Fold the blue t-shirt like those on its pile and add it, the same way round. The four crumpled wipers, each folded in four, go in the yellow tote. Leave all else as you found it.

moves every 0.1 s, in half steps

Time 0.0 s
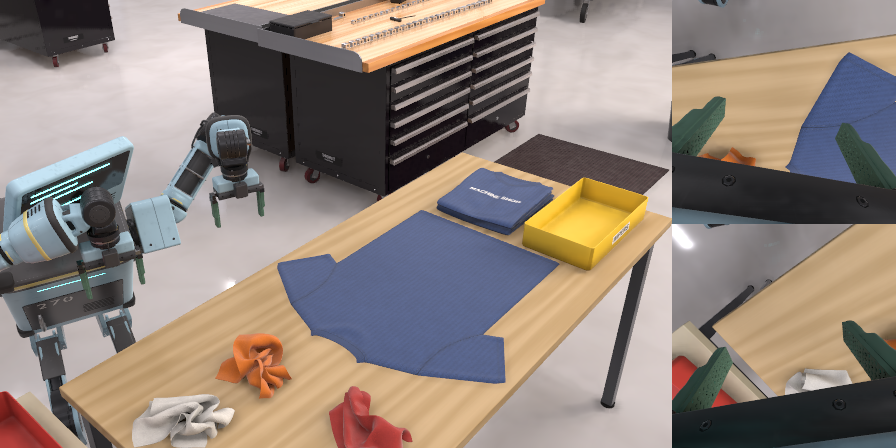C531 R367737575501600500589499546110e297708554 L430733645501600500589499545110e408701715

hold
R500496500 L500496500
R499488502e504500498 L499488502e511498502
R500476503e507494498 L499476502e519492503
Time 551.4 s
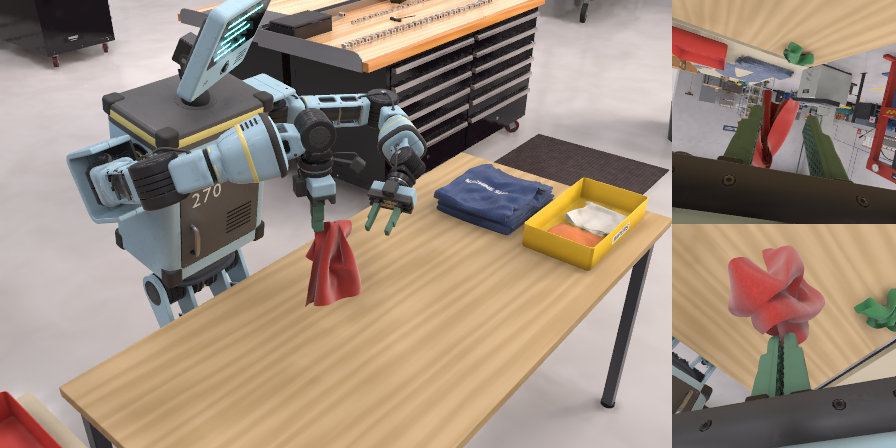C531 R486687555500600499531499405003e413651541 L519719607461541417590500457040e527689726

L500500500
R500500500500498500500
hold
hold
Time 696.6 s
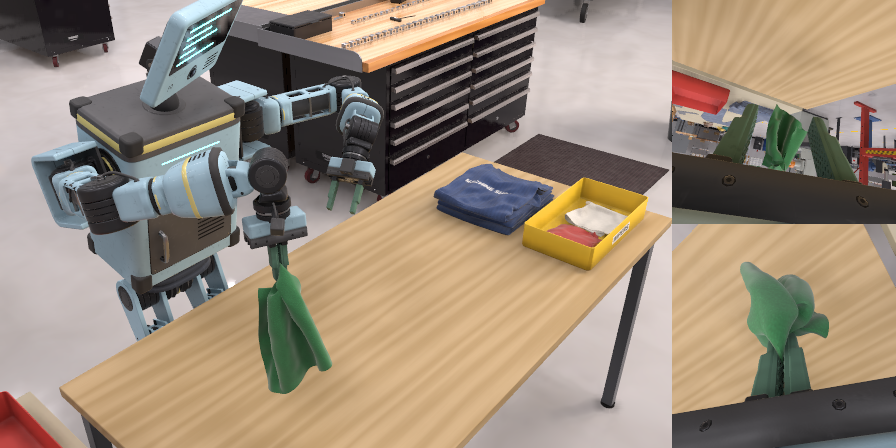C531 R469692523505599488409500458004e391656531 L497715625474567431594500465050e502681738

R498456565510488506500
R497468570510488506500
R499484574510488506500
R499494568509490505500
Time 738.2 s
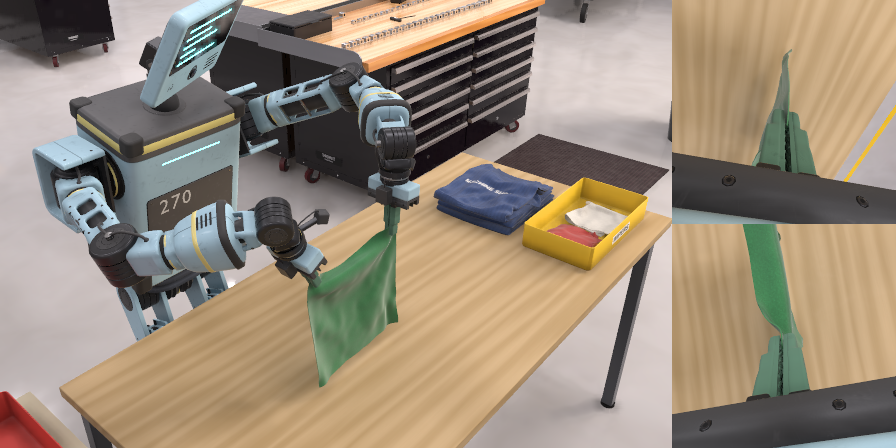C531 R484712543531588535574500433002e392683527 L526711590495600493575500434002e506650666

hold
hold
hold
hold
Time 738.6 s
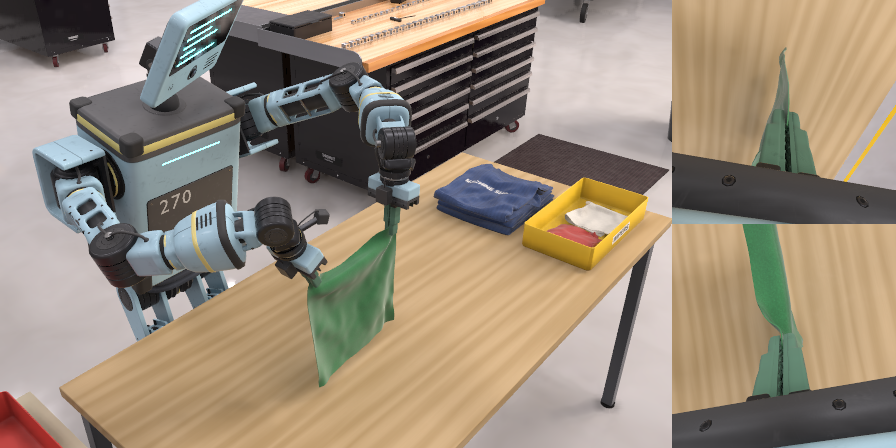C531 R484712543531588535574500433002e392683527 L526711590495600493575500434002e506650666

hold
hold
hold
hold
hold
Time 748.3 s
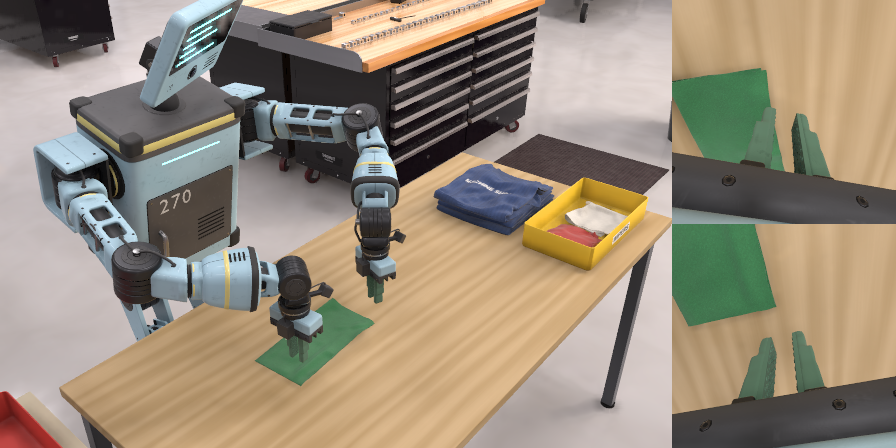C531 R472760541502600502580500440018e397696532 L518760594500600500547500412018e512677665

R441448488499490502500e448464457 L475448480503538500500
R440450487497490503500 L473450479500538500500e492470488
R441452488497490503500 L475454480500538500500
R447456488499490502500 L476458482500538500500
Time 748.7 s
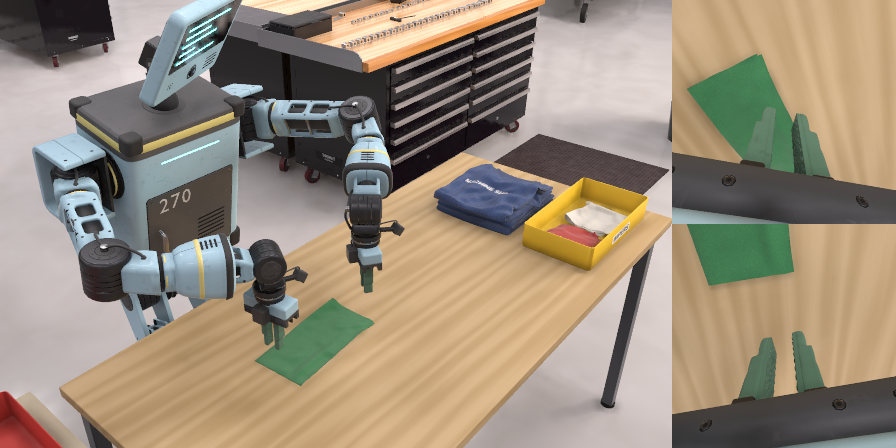C531 R459749539501600500585499447018e385689524 L512749590500600500519500402018e510671663

R452464487500488503500 L475468483502538501500
R458468490500486503500 L478472483500538500500
R461468490500484500500 L478474483500538500500
R461470490500484500500 L476476484500538500500
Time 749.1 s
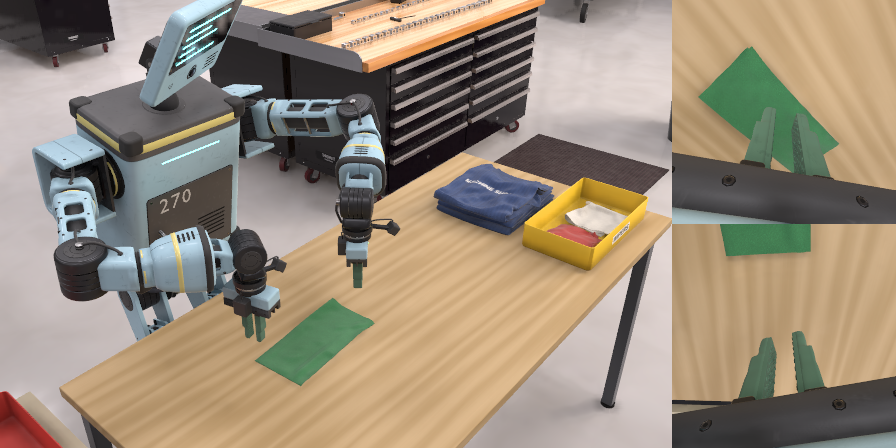C531 R450742537500600500590500456018e376685519 L507743587500600500491500400018e509669660

R461472490502486501500 L476476484500538500500
R461472490502486501500 L478478483500538500500
R462472488500484500500 L476478482500538500500
R461474487500484500500 L473478482500538500500
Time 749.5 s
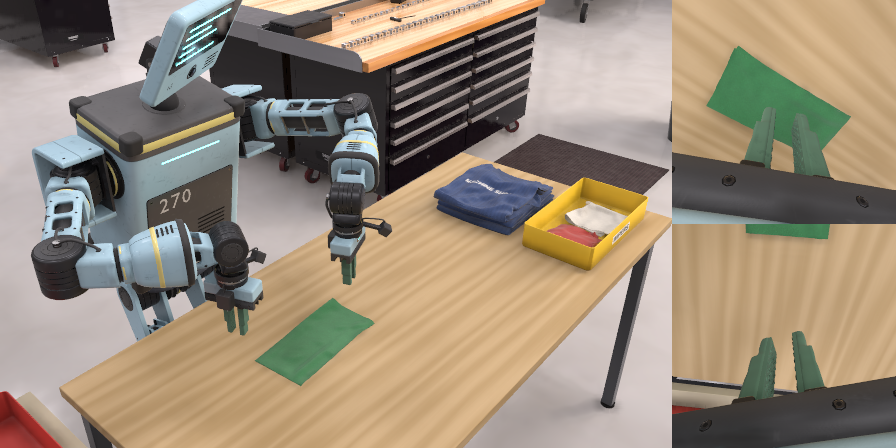C531 R442736534500600500594500467018e368682517 L502738583500600500463500407018e508667657

R460476488500486500500 L472480483500538500500
R460476488500486500500 L472482483500538500500
R460476488502484501500 L473484482500536500500
R467482489502488501500 L476490484500530500500
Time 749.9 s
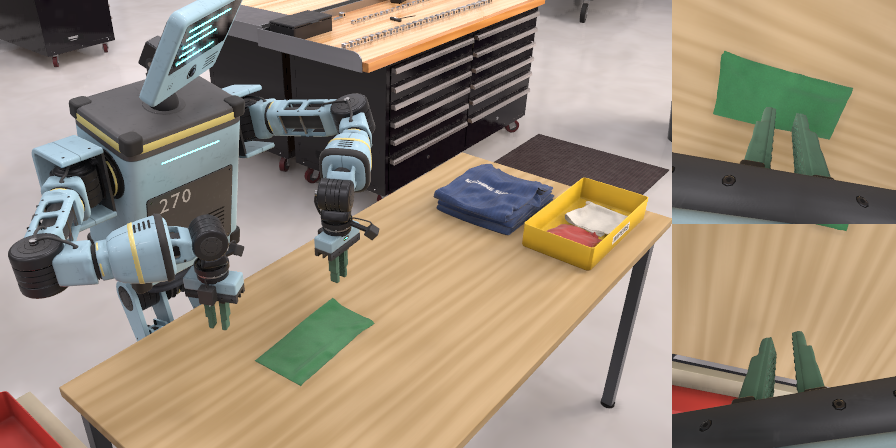C531 R433731532500600500597500477018e359680515 L496734579500600500439500421018e506666654

R477490493500492500500 L484492488500522500500
R490494496 L491496495
hold
L502500501502500501500
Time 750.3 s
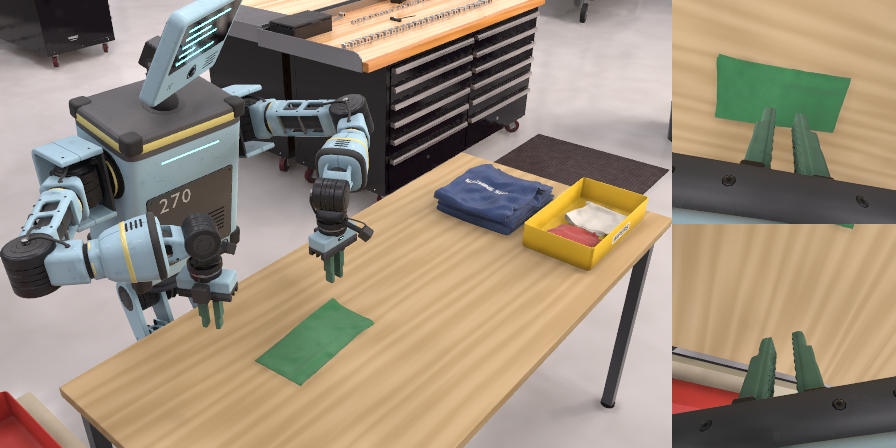C531 R431730531500600500598500480018e355680515 L494734578500600500433500425018e505666652

hold
L500500500500500500500
hold
L500504500500500500540
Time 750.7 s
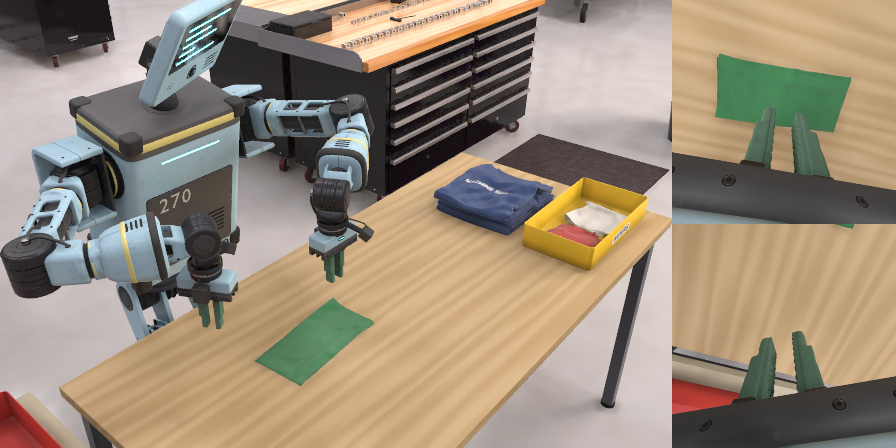C531 R431730531500600500598500479018e356680515 L494734578500600500433500426018e505666652

L495518503500498500540
L488536508500498500540
L482556514500498500540e506516502
L477572517499498502540
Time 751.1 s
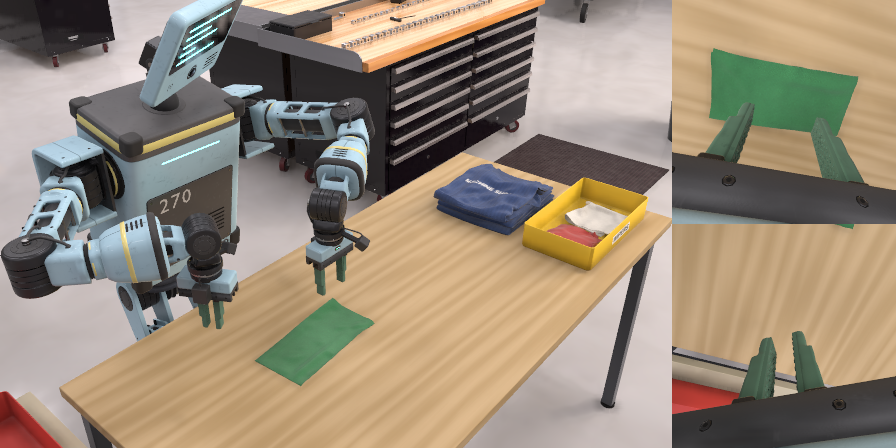C531 R431730531500600500598500479018e356680515 L491743580500600500434500425065e506668652

L474578517497496500538
R500498500 L474578517498496499500
L475580516500496500500
L478580516500496500500
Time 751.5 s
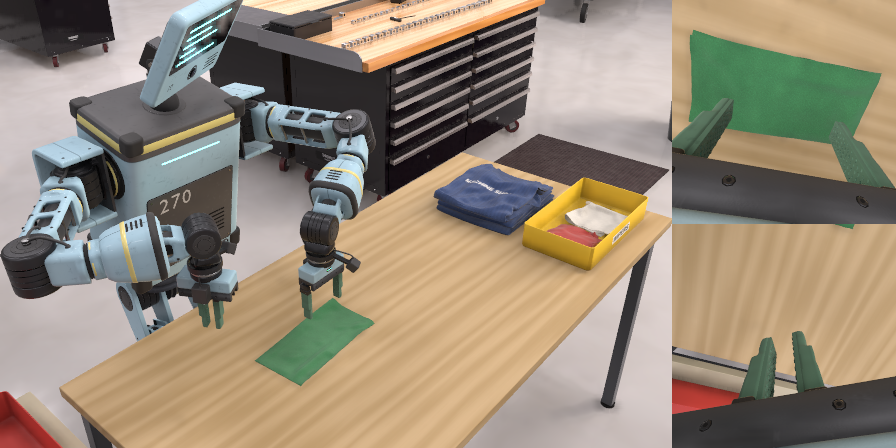C531 R431730532500600500598500479018e356680515 L486760584500600500437500423096e506676652

L481568513
L485556511500498500500
L488552508
L488552508
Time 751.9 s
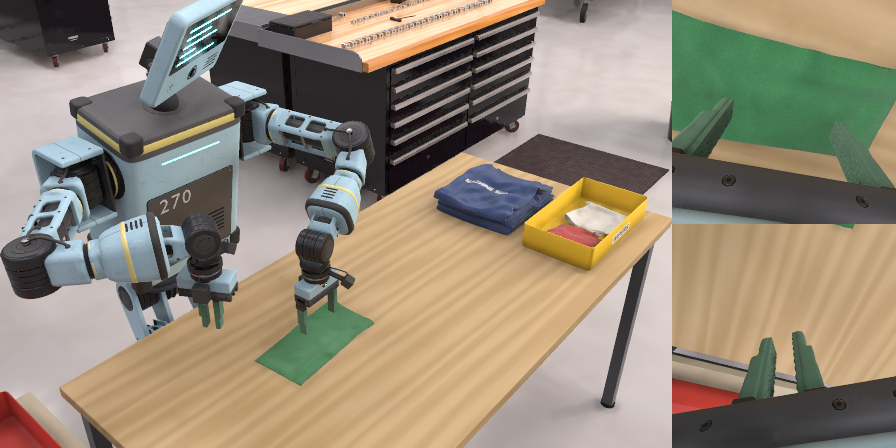C531 R431730532500600500598500479018e356680515 L483773586500600500438500422096e506683651

L488552508
L489550506497498500500e494522492
L493540505e495518493
L495528503
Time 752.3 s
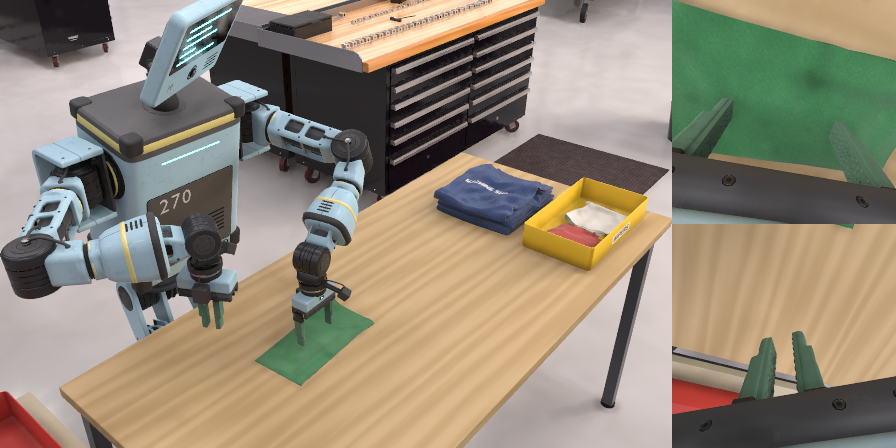C531 R431730531500600500598500479018e356680515 L481782588500600499439499421096e505689650

L497516503
hold
hold
hold
L500508500503500500500
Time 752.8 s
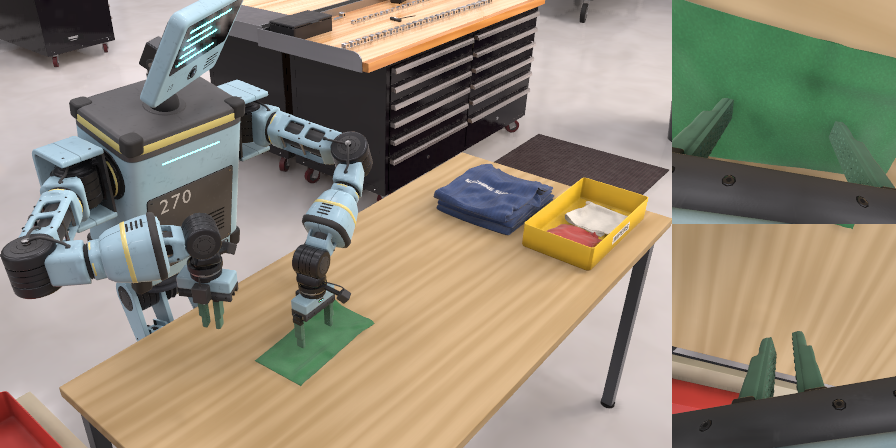C531 R431730532500600500598500479018e356680515 L481784588500600499439499421096e505690650

L502518501
L500522503
L500518500
L500510500
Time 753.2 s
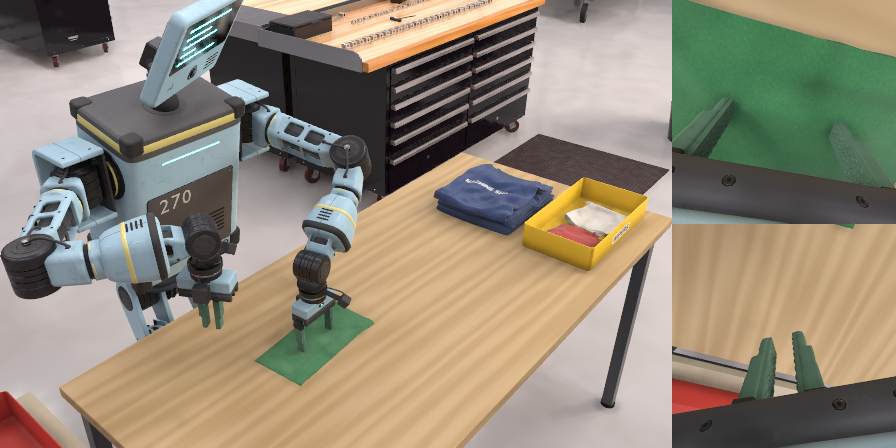C531 R431730531500600500598500479018e356680515 L481788588500600500439500421096e504692649

hold
hold
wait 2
L500504500502500501497
hold
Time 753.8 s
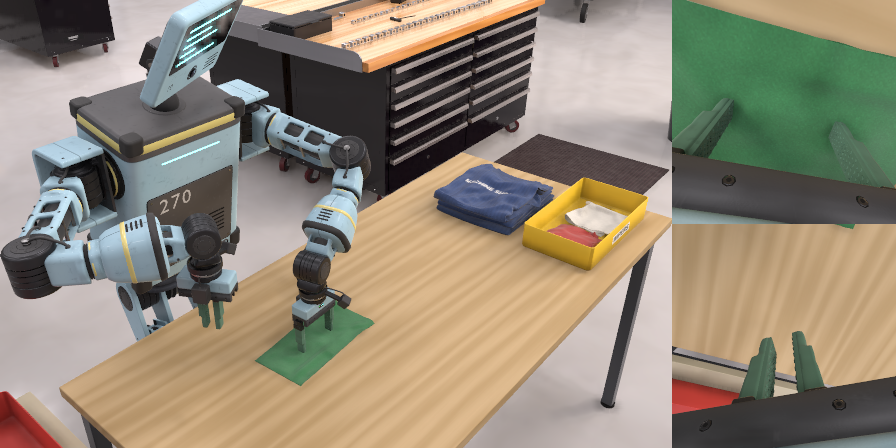C531 R431730532500600500598500479018e356680515 L481787588500600500439500421093e504693649

L499504502500500500497
hold
L500504503501500498497
hold
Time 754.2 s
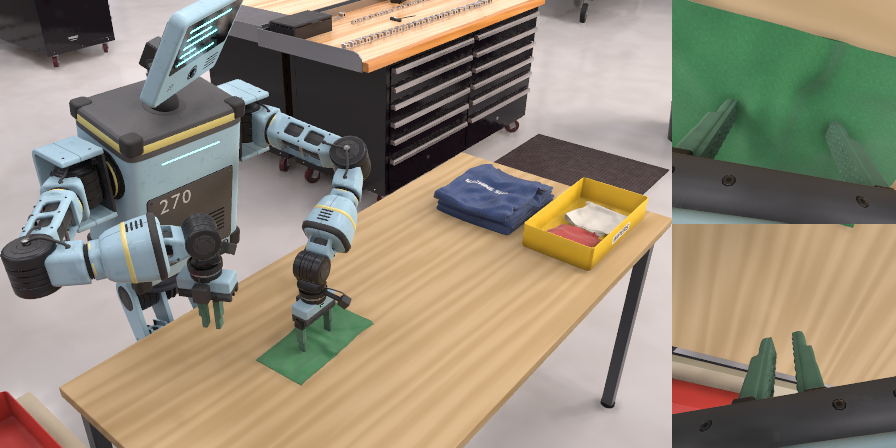C531 R431730532500600500598500479018e356680515 L481787588500600500439500421088e504692649

L500504500500500500497
hold
L500504503502500501497
hold
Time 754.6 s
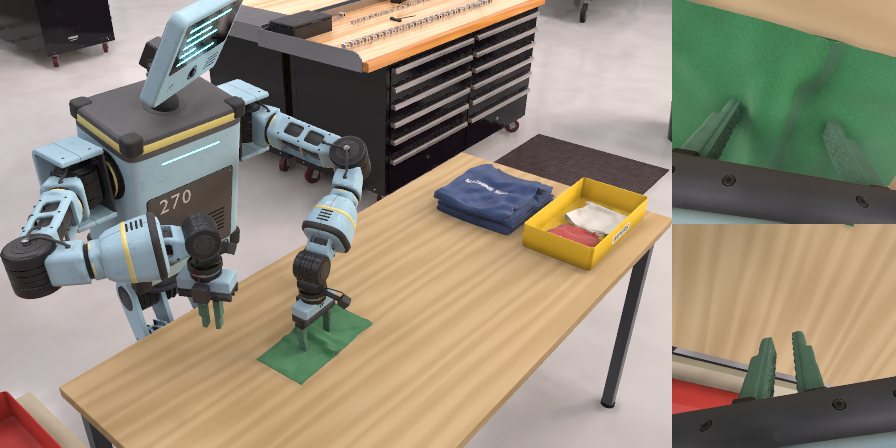C531 R431730532500600500598500479018e356680515 L481787588500600500439500421082e504693649

L499504502500500500497
hold
L502504501501500498497
hold
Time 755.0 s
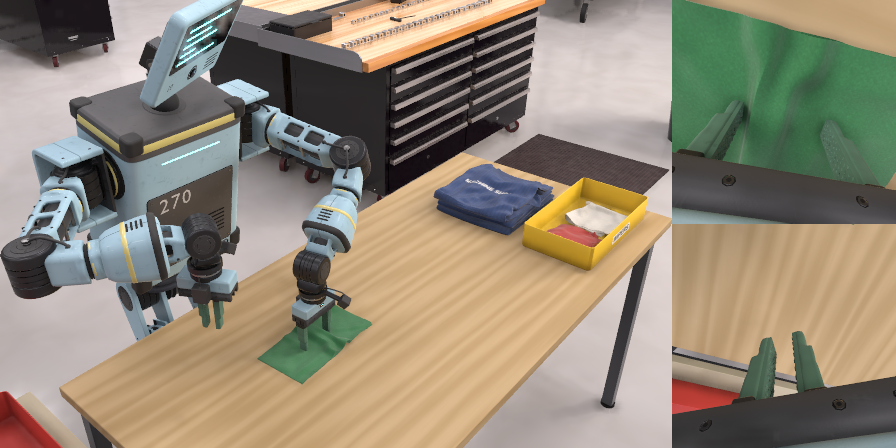C531 R431730532500600500598500479018e356680515 L481787588500600500439500421077e504693648

L500504503500500500497
hold
L502504501502500501497
hold
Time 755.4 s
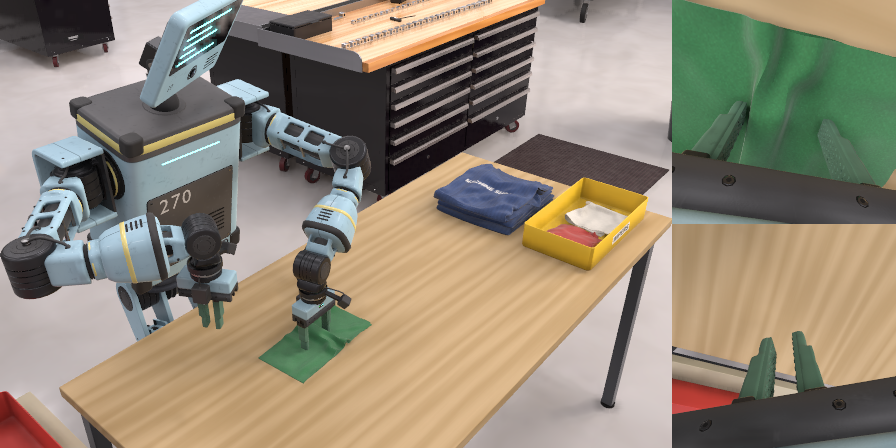C531 R431730532500600500598500479018e356680515 L481787588500600500439500421072e504693649

L499504502500500500497
hold
L499504502501500498497
hold
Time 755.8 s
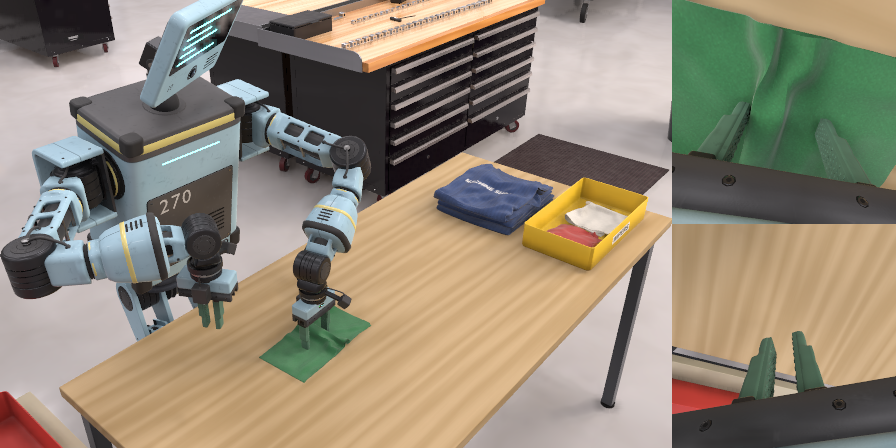C531 R431730532500600500598500479018e356680515 L481787588500600500439500421066e504693649

L500504500500500500497
hold
R500500500 L500504503502500501497
hold
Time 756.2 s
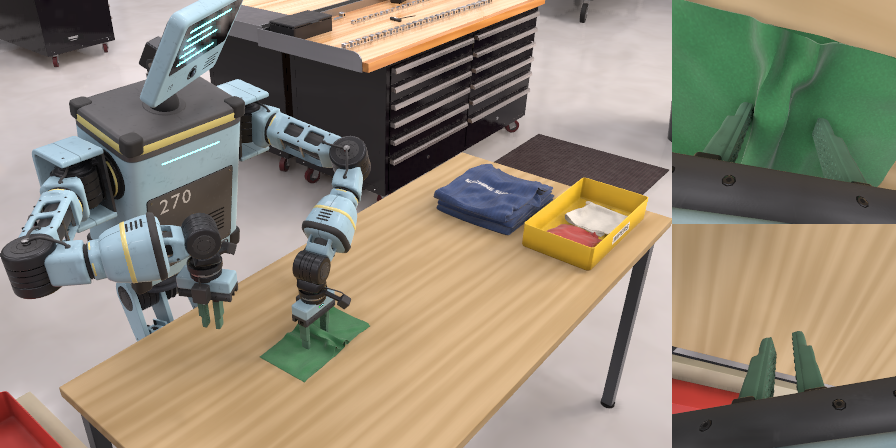C531 R431730532500600500598500479018e356680515 L481787588500600500439500421061e504693649

L500504503500500500497
hold
L502504501501500498497
hold
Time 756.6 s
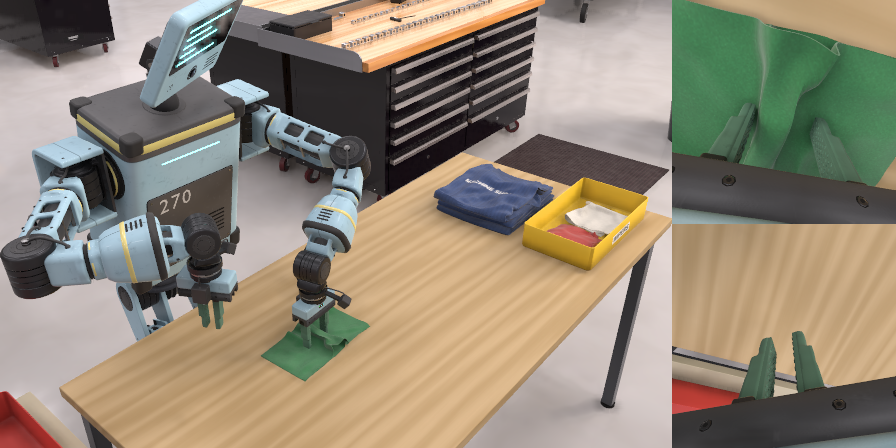C531 R431730532500600500598500479018e356680515 L481787588500600500439500421055e504693649

L500504500500500500497
hold
L500504503500500500497
hold
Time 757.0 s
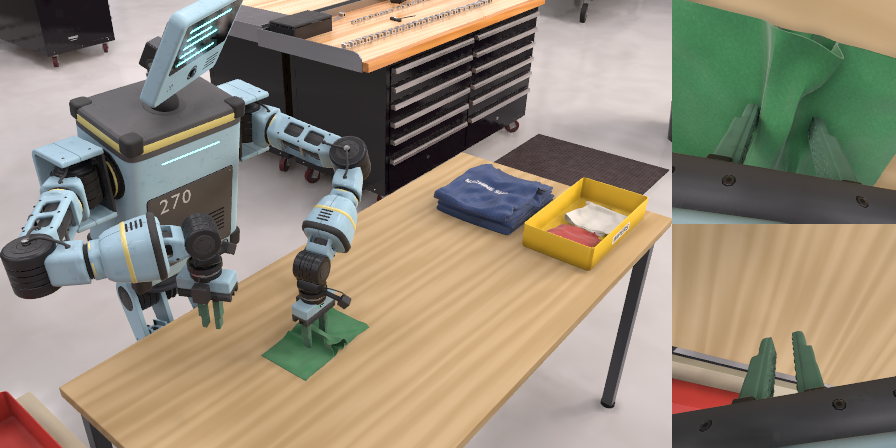C531 R431730532500600500598500479018e356680515 L481787588500600500439500421050e504693649

L499504502502500501497
hold
L500504500500500500497
hold
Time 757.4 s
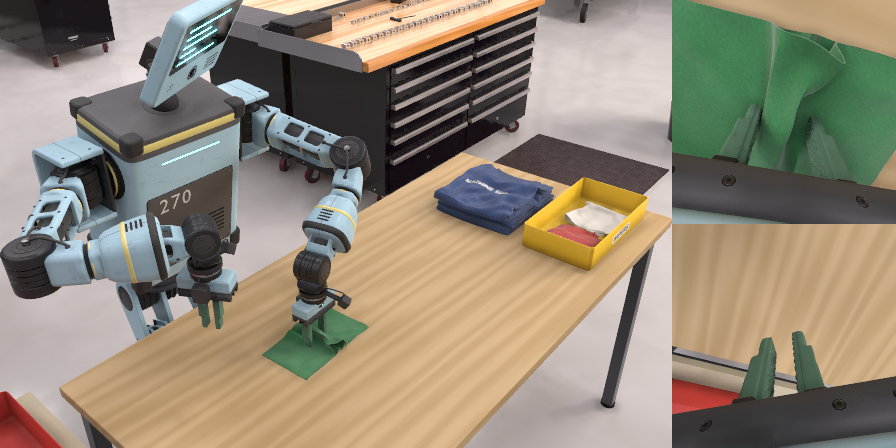C531 R431730532500600500598500479018e356680515 L481787588500600500439500421044e504693649

L500504503501500498497
hold
L499504502500500500497
hold
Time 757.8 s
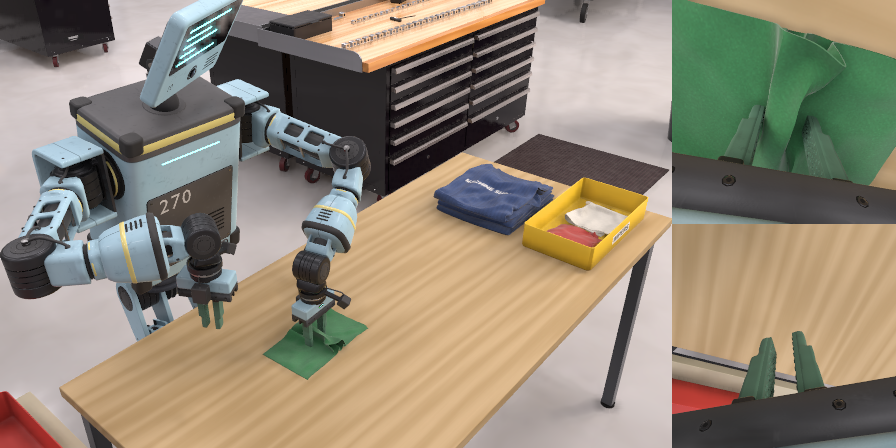C531 R431730531500600500598500479018e356680515 L481787588500600500439500421039e504693649

L502504501502500501497
hold
L499504502500500500497
hold
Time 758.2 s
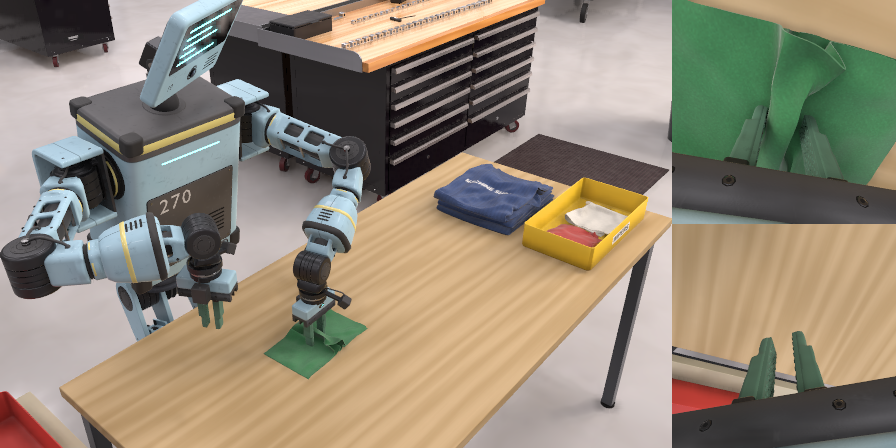C531 R431730532500600500598500479018e356680515 L481787588500600500439500421034e504693649

L500504503500500500497
hold
L500504500501500498497
hold
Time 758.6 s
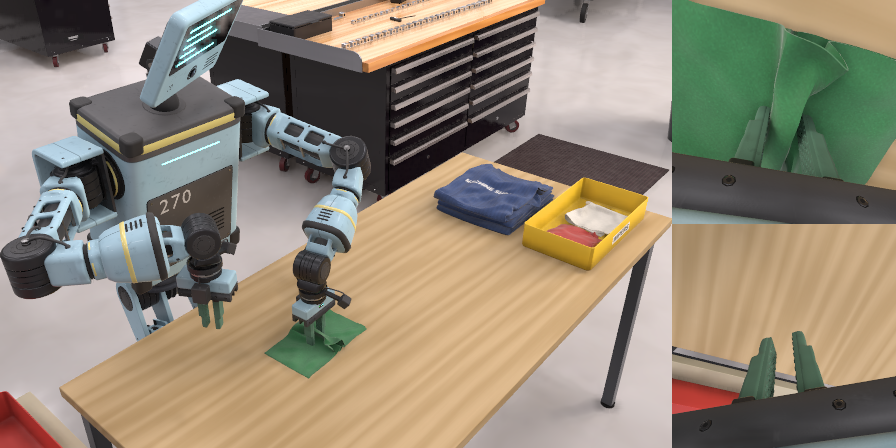C531 R431730532500600500598500479018e356680515 L481787588500600500439500421028e504693649

L502504501500500500497
hold
L500504503502500501497
hold
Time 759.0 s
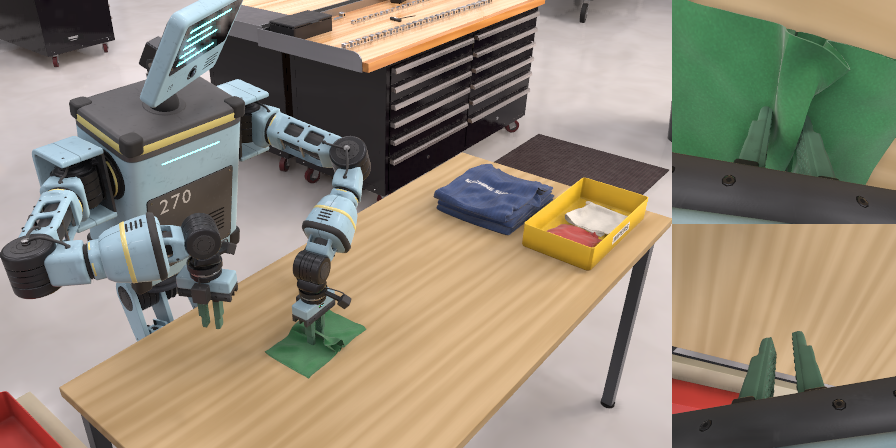C531 R431730532500600500598500479018e356680515 L481787588500600500439500421024e504693649

L499504502500500500497
hold
L500504500500500500497
hold
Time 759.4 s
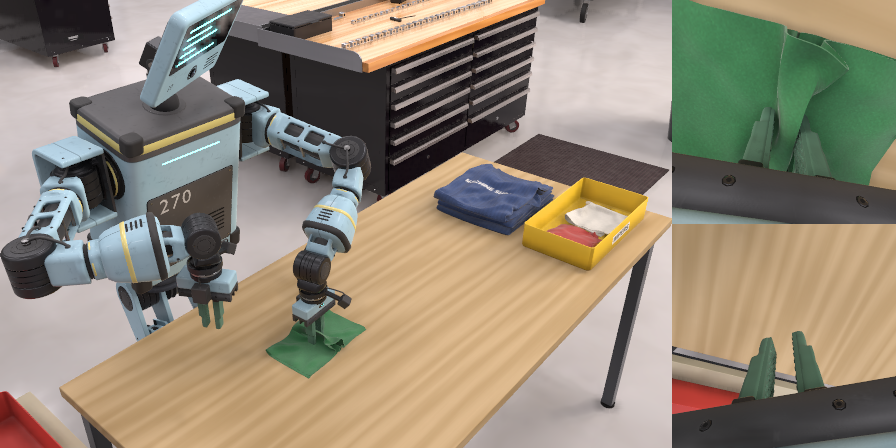C531 R431730532500600500598500479018e356680515 L481787588500600500439500421020e504693649

L498504499500500500497
L498504499500500500490
L499504502500502500491
L499504502500500500493
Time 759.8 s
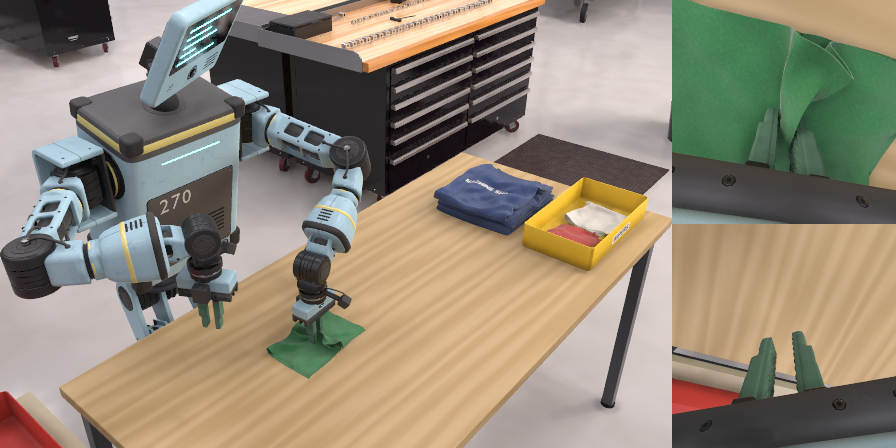C531 R431730532500600500598500479018e356680515 L481787588500600500439500421013e504693649

L499504502500500500493
L499504502502500501494
hold
hold
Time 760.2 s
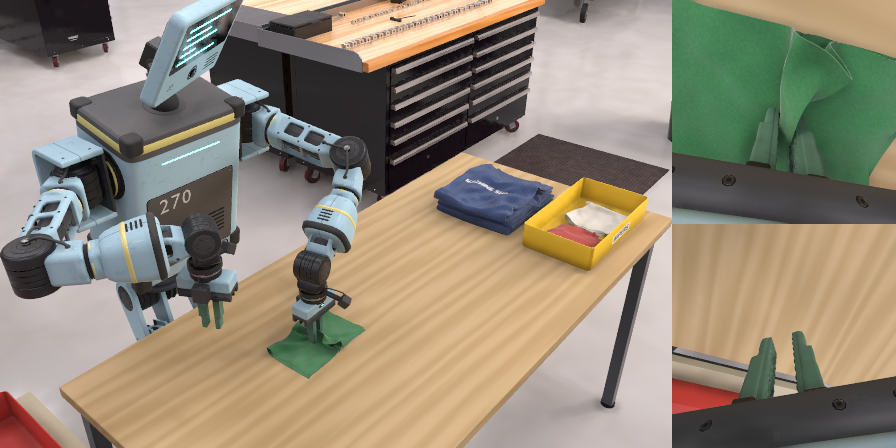C531 R431730532500600500598500479018e356680515 L481787588500600501439500421012e504693649

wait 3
L500502500
L500496500
L499490502
L499484502498502499495
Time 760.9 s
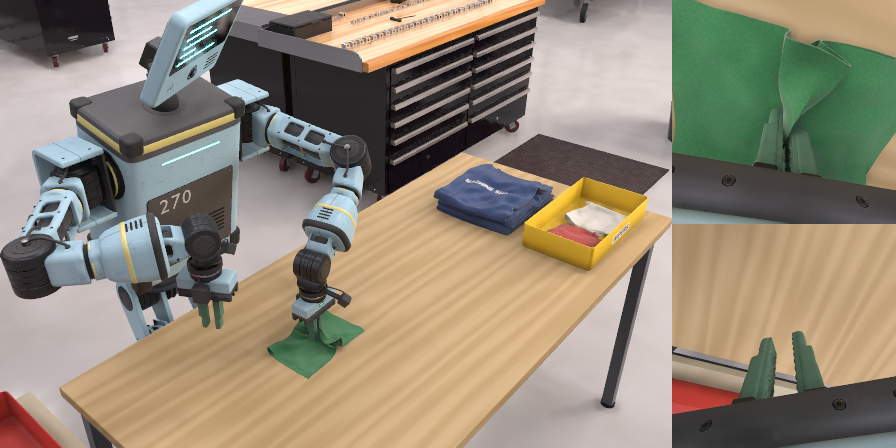C531 R431730531500600500598500479018e356680515 L481786588500600501439500421005e504692649

L500482500
L500480500
L500484500
L500490500
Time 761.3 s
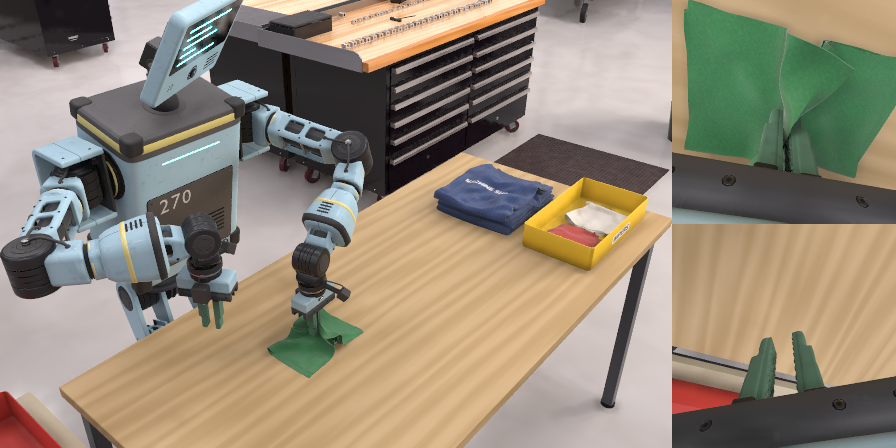C531 R431730532500600500598500479018e355680515 L481782588500600500438500421004e505690650

L500496500
hold
hold
hold
L500492500
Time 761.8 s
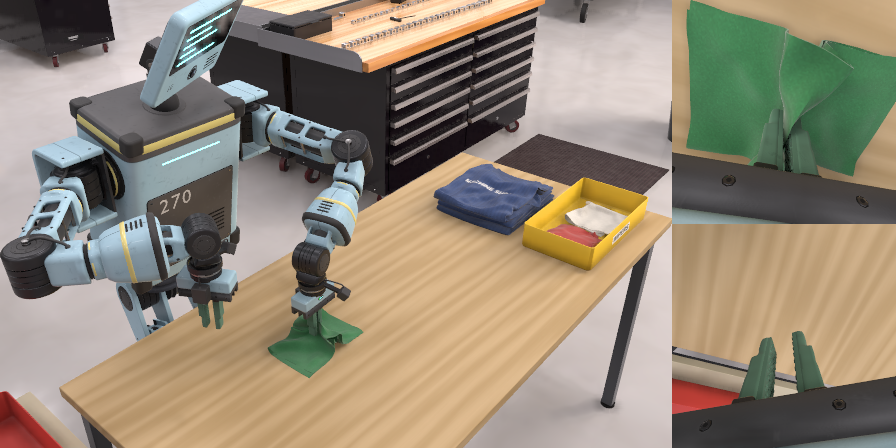C531 R431730531500600500598500479018e356680515 L481782588500600500439500421004e505689650

L500480500
L500468500
L500460500
L500456500e503468505
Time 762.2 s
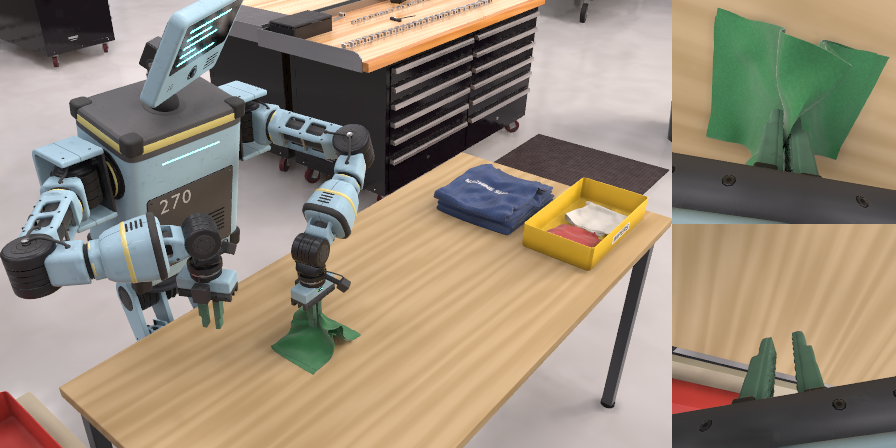C531 R431730532500600500598500479018e356680515 L481774588500600500439500421004e506686651

L500456500
L500456500
L499458502
L500454500
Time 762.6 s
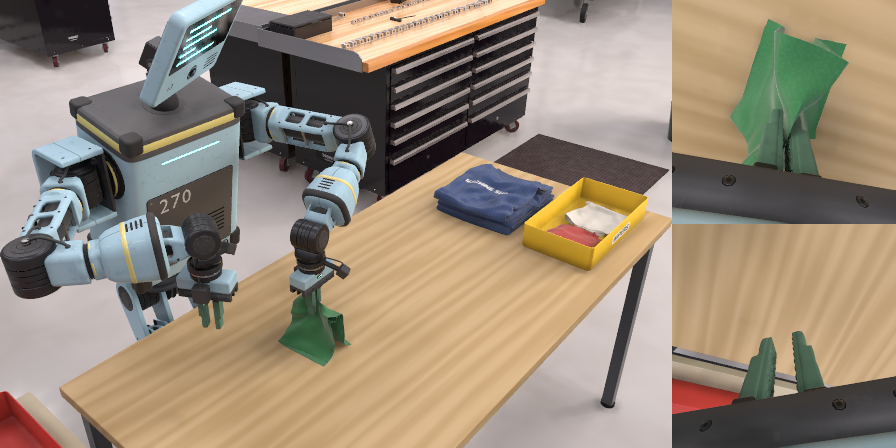C531 R431730531500600500598500479018e356680515 L481765588500600500438500421004e507679652

L501454498
L500456500
L500456500
L502450501
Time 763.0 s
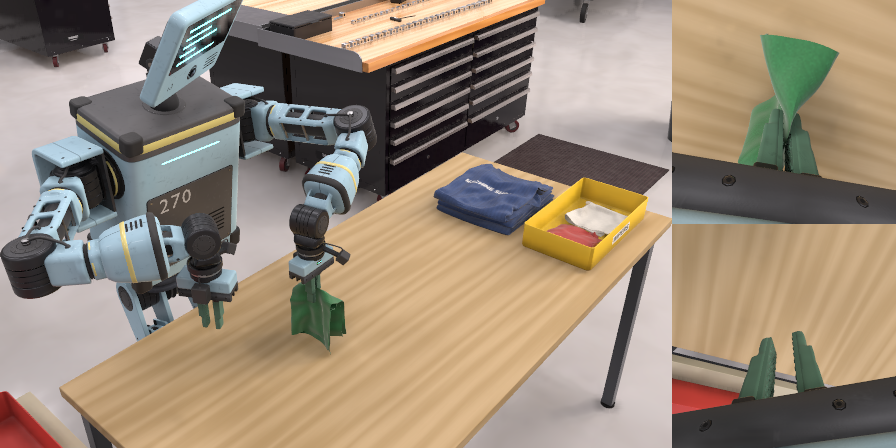C531 R431730531500600500598500479018e356680515 L481755588500600500438500421004e507674654

L503442500
L503438500502502501500
L504438501e498462509
L504438501500502500500
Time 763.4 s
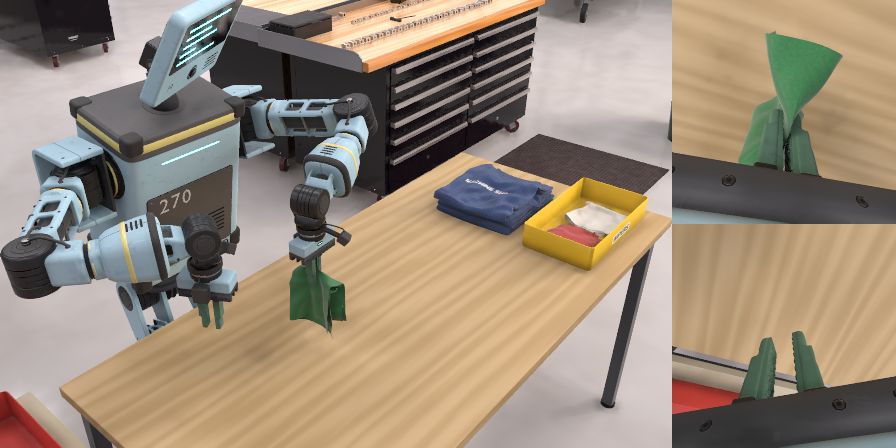C531 R431730532500600500598500479018e356680515 L482741588500600500438500422004e507667657

L504438501
L507438501500502500500
L507440501
L506452500500502500500
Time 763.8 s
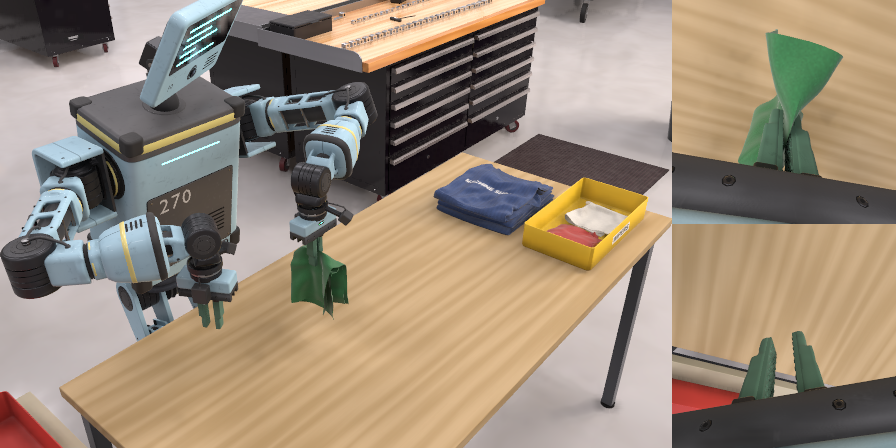C531 R431730532500600500598500479018e356680515 L483728589500600500437500423004e507660659

L503466500
L503482500
hold
hold
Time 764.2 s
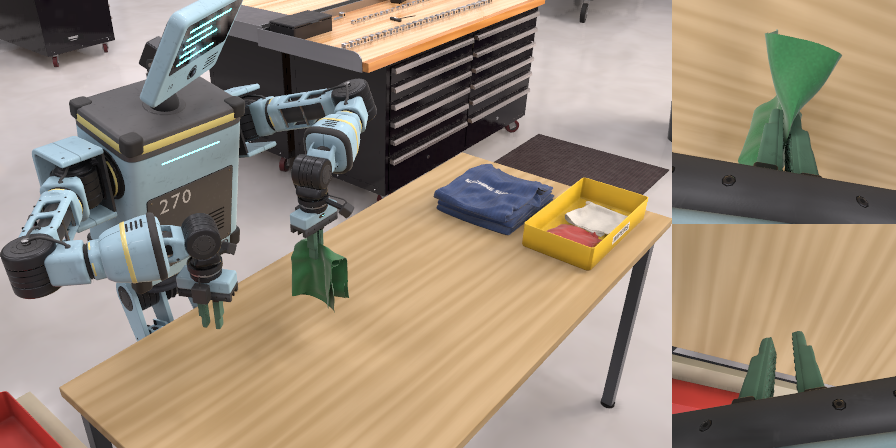C531 R431730531500600500598500479018e355680515 L483725588500600500436500423004e507658660

L500500500
hold
hold
hold
